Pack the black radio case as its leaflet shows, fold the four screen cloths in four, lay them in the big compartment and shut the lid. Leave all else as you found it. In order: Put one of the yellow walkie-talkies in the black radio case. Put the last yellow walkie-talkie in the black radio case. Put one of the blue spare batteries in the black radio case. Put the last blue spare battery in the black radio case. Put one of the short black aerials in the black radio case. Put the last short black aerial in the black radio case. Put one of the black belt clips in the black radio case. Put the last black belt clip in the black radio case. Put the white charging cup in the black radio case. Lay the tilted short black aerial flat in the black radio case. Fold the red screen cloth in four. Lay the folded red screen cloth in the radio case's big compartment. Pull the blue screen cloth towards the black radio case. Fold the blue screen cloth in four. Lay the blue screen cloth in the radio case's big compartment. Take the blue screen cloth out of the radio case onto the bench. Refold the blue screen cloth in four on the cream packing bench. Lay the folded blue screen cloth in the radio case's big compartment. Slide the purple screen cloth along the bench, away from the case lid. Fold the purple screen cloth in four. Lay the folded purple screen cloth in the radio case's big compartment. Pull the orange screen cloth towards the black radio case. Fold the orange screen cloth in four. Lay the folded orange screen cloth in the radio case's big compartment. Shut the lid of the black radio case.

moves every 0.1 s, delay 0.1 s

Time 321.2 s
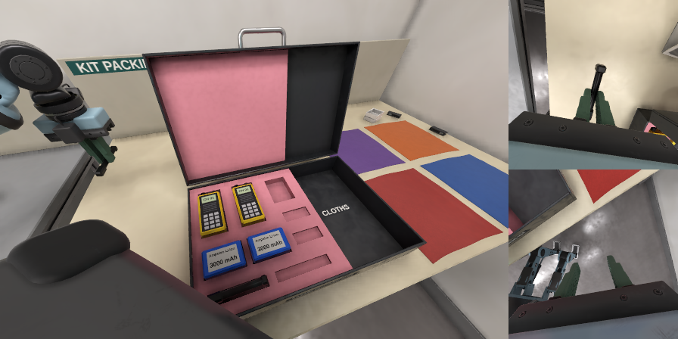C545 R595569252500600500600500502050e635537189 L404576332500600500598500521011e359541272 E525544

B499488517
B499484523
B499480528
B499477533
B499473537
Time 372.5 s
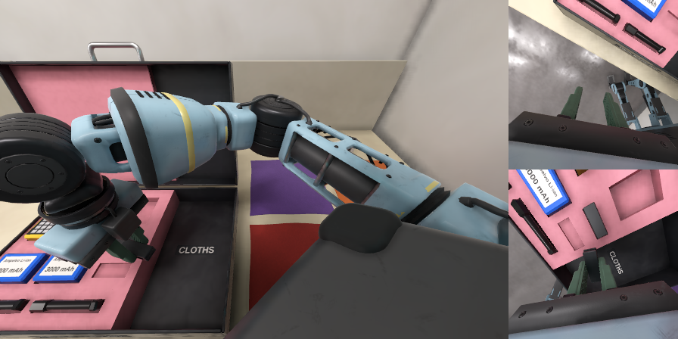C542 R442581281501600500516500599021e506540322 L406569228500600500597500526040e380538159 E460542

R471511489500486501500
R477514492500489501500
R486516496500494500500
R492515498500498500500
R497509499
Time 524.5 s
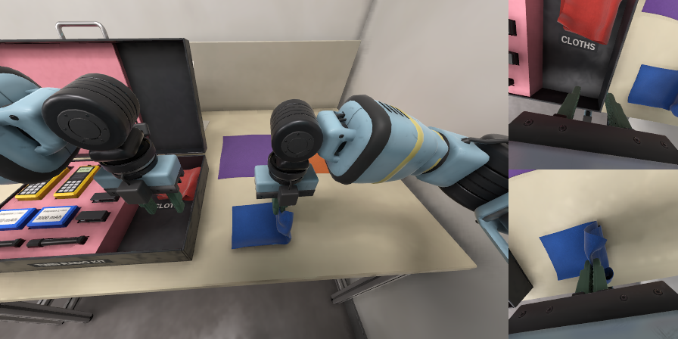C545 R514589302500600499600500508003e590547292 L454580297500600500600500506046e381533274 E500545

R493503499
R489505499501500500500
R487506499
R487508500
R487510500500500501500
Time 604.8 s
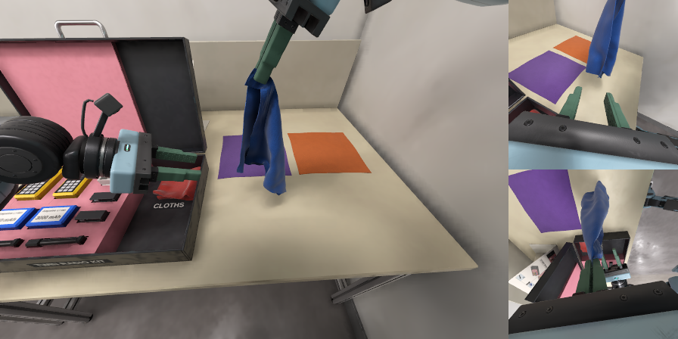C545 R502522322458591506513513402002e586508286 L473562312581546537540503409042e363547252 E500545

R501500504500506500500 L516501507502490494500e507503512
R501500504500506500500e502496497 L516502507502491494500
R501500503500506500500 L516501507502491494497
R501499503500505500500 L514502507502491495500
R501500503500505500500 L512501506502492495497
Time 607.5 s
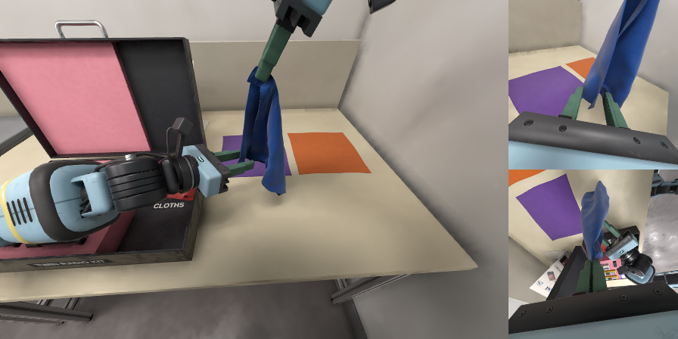C545 R502523325460591513497513401002e586506284 L496569324574531560563500422038e382564272 E500545

hold
hold
L500500500500500500490
hold
hold
hold
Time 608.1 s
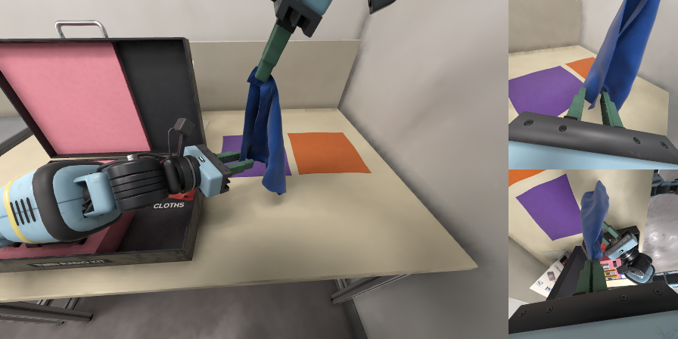C545 R502523325460591513497513401002e586506284 L496569324574531560563500422028e382564272 E500545

L500500500500500500489
hold
L500500500500500500492
L500500500500500500492
L500500500500500500495
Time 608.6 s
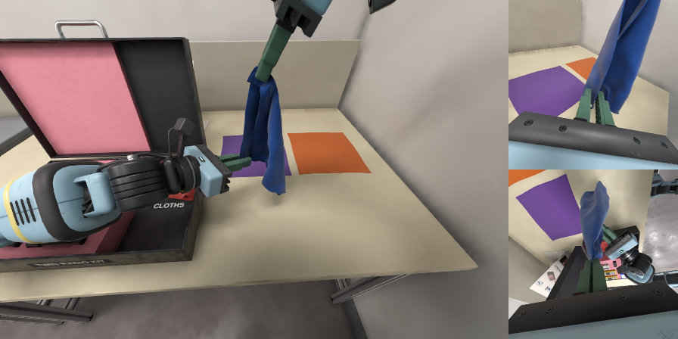C545 R502522325460591513497513401002e586506284 L496569324574531560563500422008e382564272 E500545

hold
hold
hold
hold
hold
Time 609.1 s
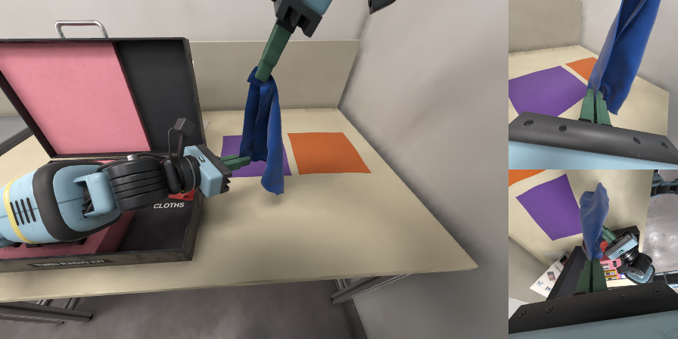C545 R502522325460591513497513401002e586506284 L496569324574531560563500422002e382564272 E500545

hold
hold
hold
hold
R501500501501497500500 L498498501499501502500
R503500501502495499500 L495495501497502503500
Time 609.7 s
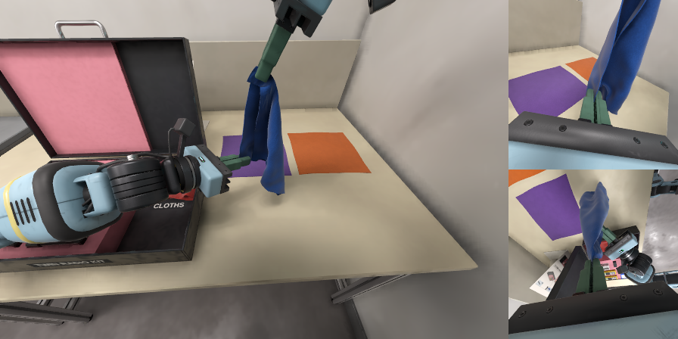C545 R502522325460591513498513401002e586507285 L496569324574531560563500422002e381563272 E500545

R504500502502492498500 L492493502496503505500
R504499502503490497500 L490492503495503507500
R504499503503489496500 L488490504495503507500
R504500503504488496500 L488490503494504507500
R505500503504488497500 L488490503494504508500
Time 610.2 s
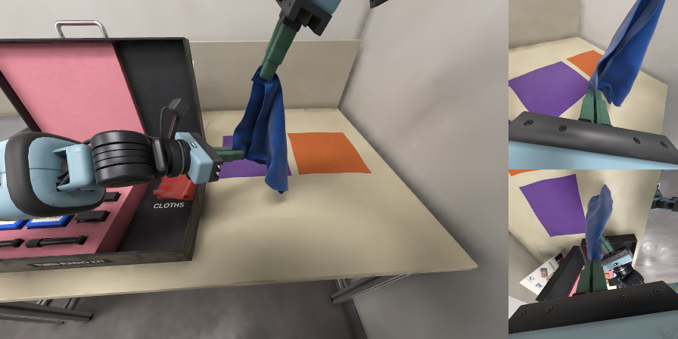C545 R504522326462592511516518403002e585507285 L491564326573543553559500419002e378549272 E500545

R505499503504488497500 L489490503495504508500
R505499502503488497500 L490490503495504508500
R504500502503488496500 L491490503495504508500
R505500503504487496500 L493489503495505508500
R505501504504487497500 L494489503495505508500
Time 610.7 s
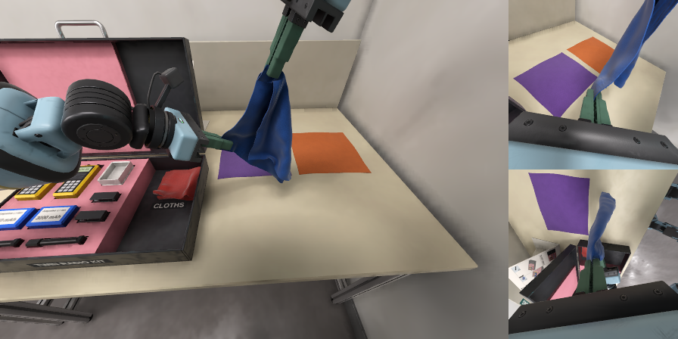C545 R507522327466594509539522411002e583508286 L485559328569558543552501415002e379540272 E500545

R506501505503488497500 L495489503496505508500
R506502505502488497500 L496490503496505508500
R506502505503488497500 L496490503496504509500
R507502505503487497500e498499500 L496490503496504509500
R507502505503487498500e499499500 L496489503496505508500e511484507
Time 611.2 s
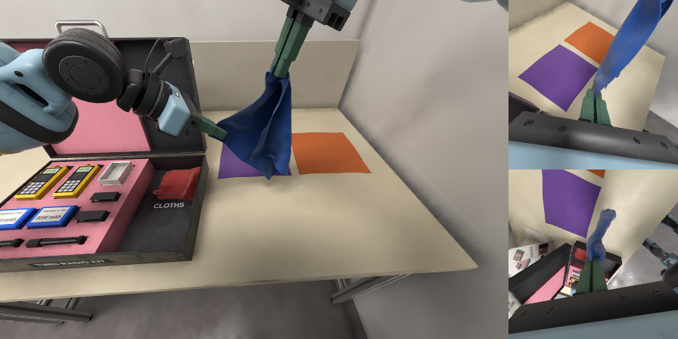C545 R510523330469595506560525424002e582508287 L483553329562572531544501410002e384533276 E500545

R506502505503488498500 L496489503496505508500
R506503505503488497500 L496489503496505509500
R507502505502487497500 L496489503496505509500
R507502505502487497500 L496489504497504508500
R506503505503487497500 L497490504497504508500
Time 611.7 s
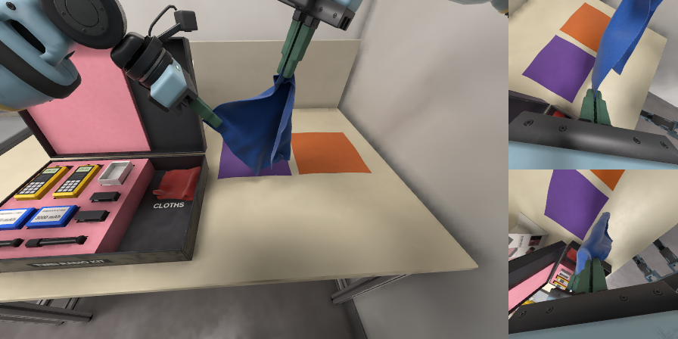C545 R514524332472596503577525441002e581509287 L480547331552583520536500407002e391525280 E500545

R506504505503487497500 L498491503497505508500
R507506505502488497500 L499492503497506508500
R507507505502488497500 L500492504498505509500
R506508504502487497500 L500493504498505509500
R506508504502487497500 L501493504499506508500
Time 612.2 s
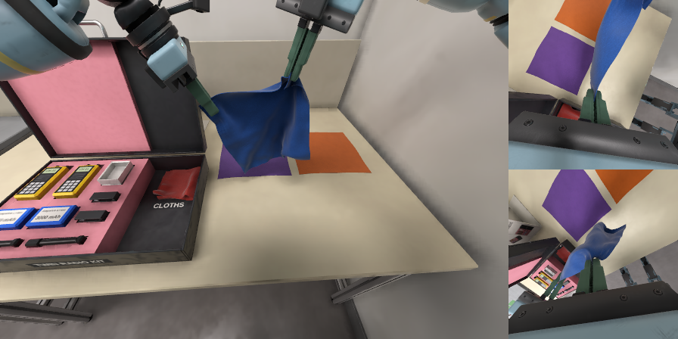C545 R517527335477597502590522463002e580511288 L480542333540591512527500404002e400519284 E500545

R507508505502487497500 L501494504499506508500
R507508505502487497500 L500493504499505509500
R506509504502488497500 L501493504498505509500
R506509504502488497500e501501500 L501493504498506508500
R506509505501487497500e500497498 L501493504499506508500
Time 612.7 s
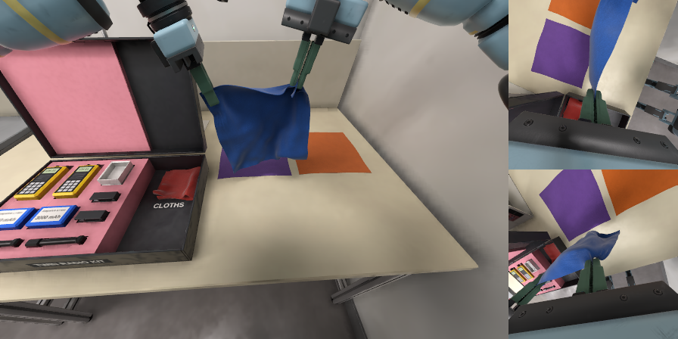C545 R521531338482598500597518486002e580513289 L480538335527596505516500401002e411514287 E500545

R506507505501488498500e500494498 L500494503499505508500
R506506504502490498500 L501495503499504507500
R505505503502492498500 L501495503499504505500
R503505502501494499500 L500497502499503504500
R501502501500497499500 L500498501
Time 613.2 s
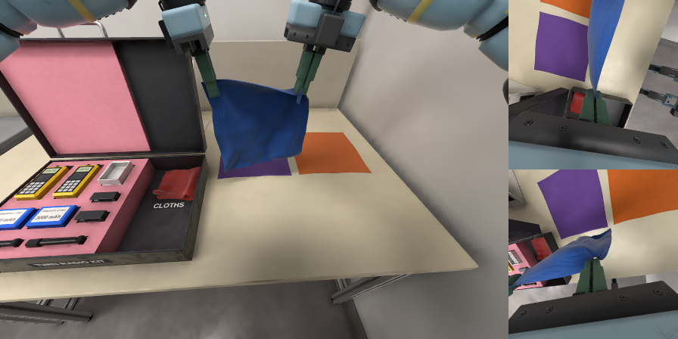C545 R524535340486599499599514505002e580512289 L480535337515599501507500400002e420510288 E500545

L500499500
hold
hold
hold
hold
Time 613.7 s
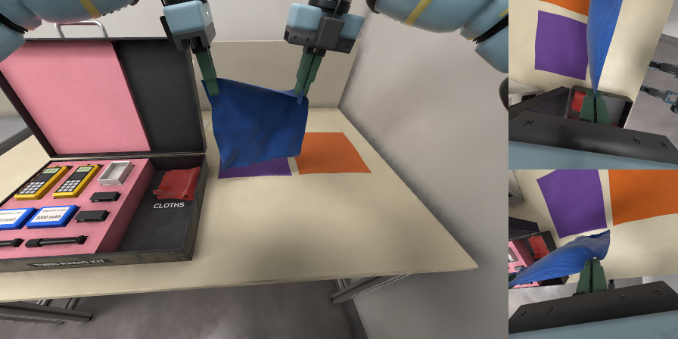C545 R524535340486599499599514507002e580512289 L480535337514599501507500400002e420510288 E500545

hold
hold
hold
hold
hold
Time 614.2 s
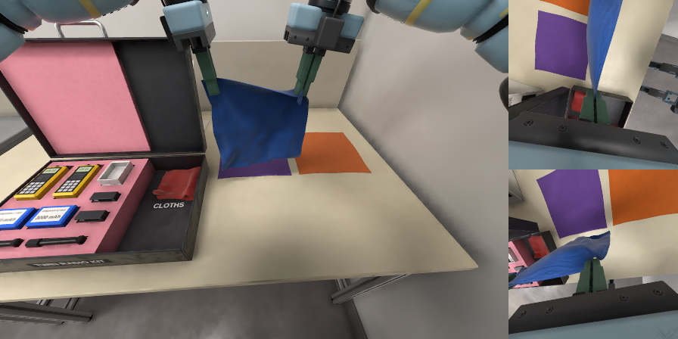C545 R524535340486599499599514507002e580512289 L480535337514599501507500400002e420510288 E500545

hold
hold
hold
hold
hold
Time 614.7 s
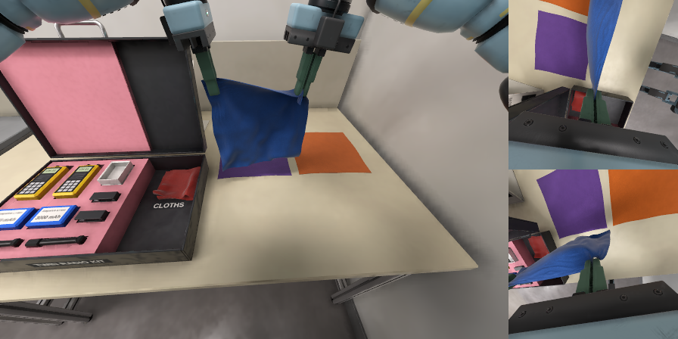C545 R524535340486599499599514507002e580512289 L480535337514599501507500400002e420510288 E500545

R500506498 L500506499
R501512495 L500513497500500501500
R501518493500500499500 L500519496e492506501
R501522491500500498500 L500523494500500502500e491507501
R501524489500500498500 L500525492e490508501
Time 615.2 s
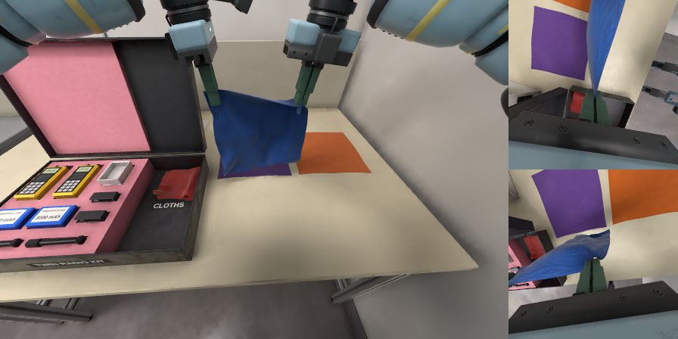C545 R524542337488599499599512507002e585516289 L480543335512599501507500400002e417513288 E500545

R501525487500500498500 L500525490500500502500e490510501
R501524485500500498500 L501525488500500502500e490511501
R502522483 L501523486e490510501
R502521482500499499500 L501522484500500501500e490508500
R501521481 L501523482
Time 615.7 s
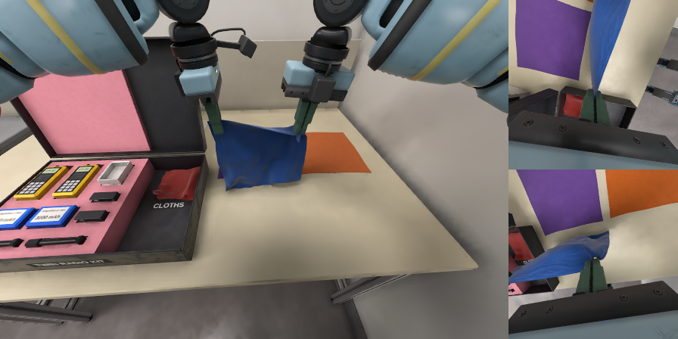C545 R525555329491600500599509507002e593522288 L481556328509600501507500400002e411518288 E500545

R501522481500500498500 L501522482500500502500
R501521481 L501522482
R502521481 L501522482499501501500
R501521480499500499500e509505497 L501521482499501501500
R501521480 L502521482
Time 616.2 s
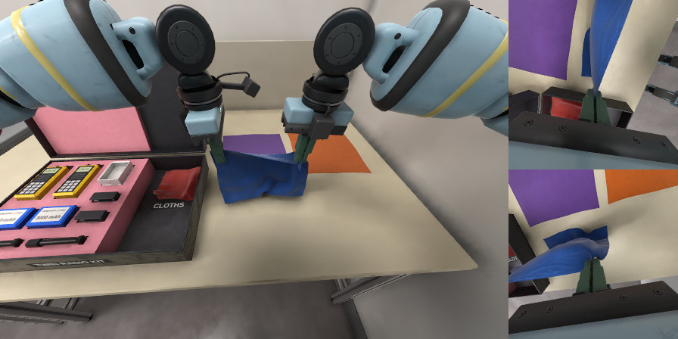C545 R526567318493600500600507506002e599527287 L481568318507600500506500400002e407523288 E500545

R501521481500499499500 L501521481500500501500
R501521481500499499500 L501521481500500501500e496503499
R501521480500500498500 L501521481500500502500e498504500
R501520480 L502521481e499507501
R501520480 L501521480499500501500
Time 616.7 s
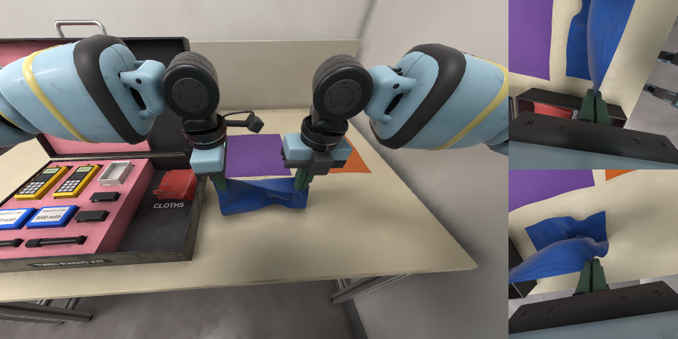C545 R526578308496600500600504507002e603531286 L482579308504600501506500400002e405526288 E500545

R502520480500500499500 L501520481
R501520480 L501520480500500501500
R501520479499500498500 L501520479500500502500
R501520479 L501519479
R501519479500500499500 L501519480499500501500
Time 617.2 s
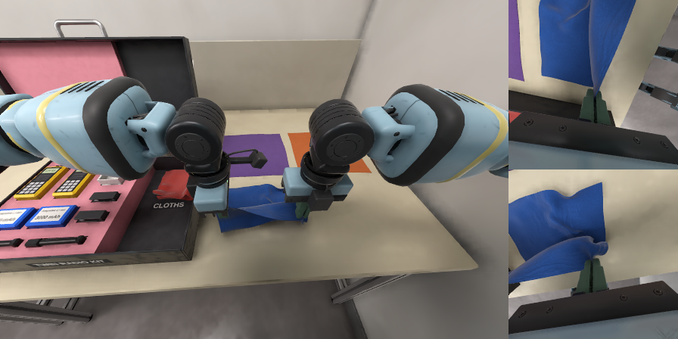C545 R527589297498600500600502507002e605536285 L483590297502600500507500400002e405531289 E500545

R501519479500500499500e503504499 L501520479499500501500e503505503
R501519479e500506500 L502519479500500501500
R501518479e500508500 L502518478
R502517480 L502516479
R502514482 L501514482
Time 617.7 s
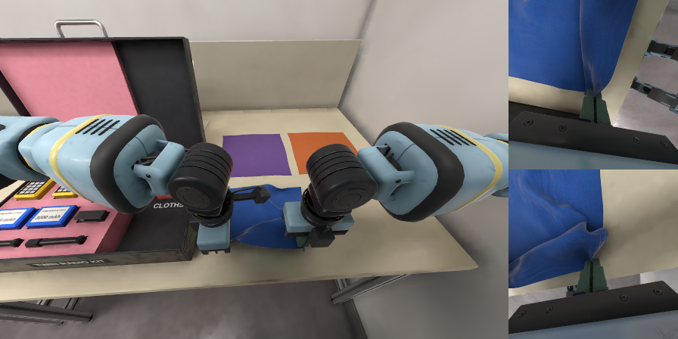C545 R528600286499600500600501506002e606540285 L483600285501600500507500400002e407535290 E500545

R501511485 L500511486
R500508489 L500508490
L501504495
R500501499
R500500500 L500500500
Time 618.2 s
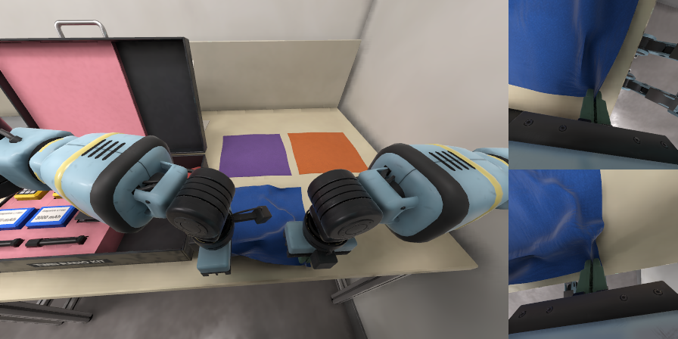C545 R528603281499600500600501506002e606542285 L484604281501600500507500400002e408537291 E500545

hold
R500500500500500499500
R500501500 L500501500
R500502500500500499510 L500502500500500501500
R501503500500499499504 L500502500
R502503500500499500506 L500502500500501501510
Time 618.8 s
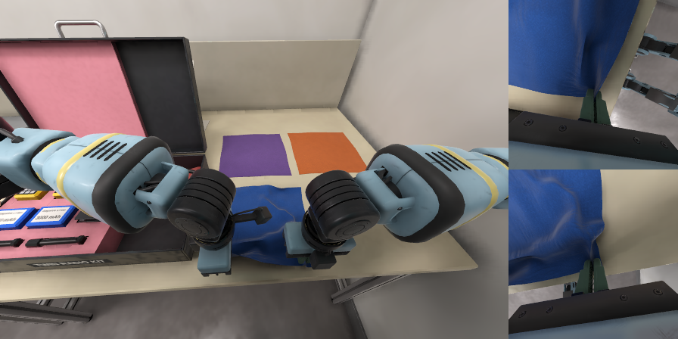C545 R528604281501600500600499507007e605542285 L484604281500600500507500400002e408537291 E500545

R503502500500500500500 L500502498500501500508
R504501500500500500513 L500501497500500500517
R505500500 L500500497
R505500500500500500509 L501500497500500500524
R505500501 L501500497
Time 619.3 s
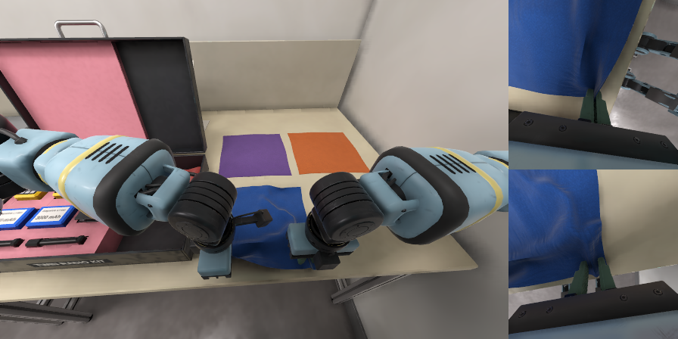C545 R530605281500600500600500507028e607543284 L484605279499600500506500400012e409537291 E500545

R505500501500500500508 L500500497500500500521
R505500500 L500500497
R504500500500500500507 L500500497500500500506
R504500500 L500500497
R504500500500500500503 L500500498500500500503
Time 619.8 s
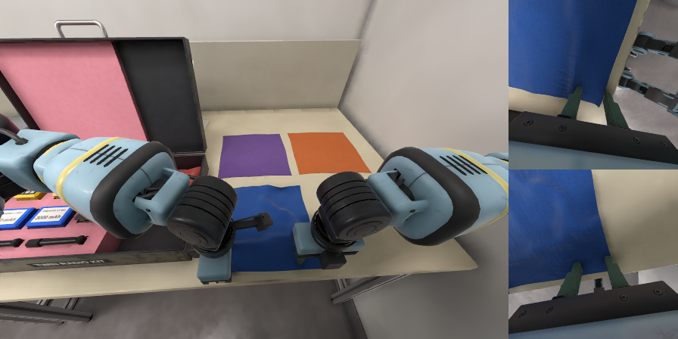C545 R533605281500600500600500507043e610543282 L484605278499600500506500400039e409537291 E500545

R503500500 L500500498
R502500501
hold
R501500500
hold
hold
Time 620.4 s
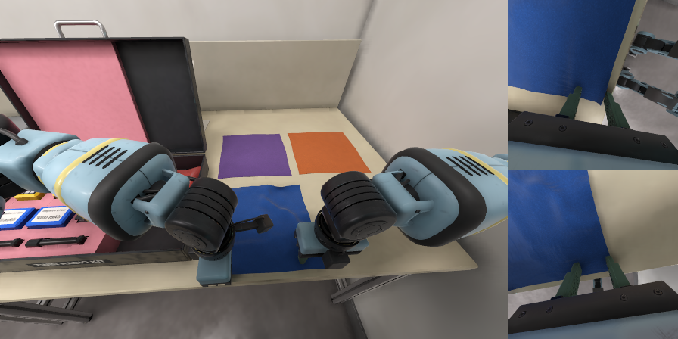C545 R534605281500600500600500507046e611543282 L484605277499600500506500400042e409537291 E500545

R501492501500497500503 L500497500
R501484502500492500504 L500493500500500500503
R502479503501488500500 L500489500
R503478504501485500500 L499487501500500500505
R503481507500484500500 L499486502
